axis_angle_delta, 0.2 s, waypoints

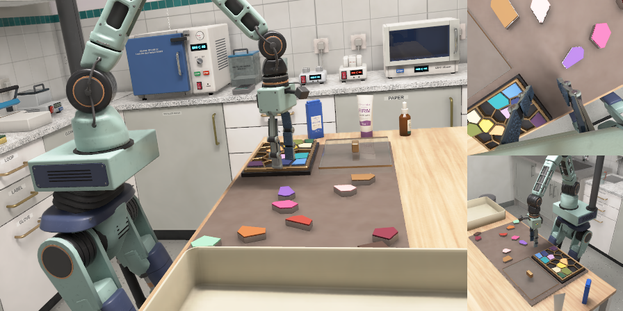R 454 130 85, 1 0 -100, -29 -96 0, 61. Base. Camera 683 -1064 447, -28 92 -27, 96 25 -12

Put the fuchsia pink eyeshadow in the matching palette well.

position: 1.1 -6.1 0.0; rotation: 0.00 0.00 1.00 7.5
base: 0.0 0.0 0.0
